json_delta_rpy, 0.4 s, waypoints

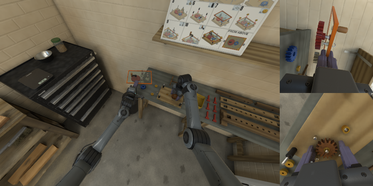R 652 -299 32, 0 0 -100, 91 41 0, 62. L 735 24 114, 95 -30 0, 0 0 100, 6. Base. Head 0 56. Camera 231 0 707, 56 0 -83, 0 -100 0

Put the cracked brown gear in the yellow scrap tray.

{"right": {"position": {"x": 0.7, "y": 0.0, "z": -0.2}, "rotation": {"roll": 0.0, "pitch": -0.1, "yaw": 0.0}, "grip": 0.43}, "left": {"position": {"x": 0.4, "y": 0.0, "z": 1.5}, "rotation": {"roll": -0.2, "pitch": -0.7, "yaw": 0.0}, "grip": 0.00}}
